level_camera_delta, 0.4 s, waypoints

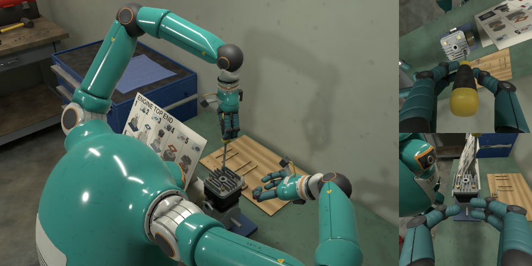R 172 729 729, -59 56 58, 71 1 70, 16, tips 0 -17 129, 12 16 130, -12 16 131. L 81 643 869, 1 100 1, -28 0 96, 21, tips 0 20 145, 12 -19 146, -12 -19 146. Base. Camera 1017, 0 60 80, 100 0 0

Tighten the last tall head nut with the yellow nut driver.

R500500500500500500501t500499500i500500500m500500500 L500500500501534500481t500480491i500516494m500516494
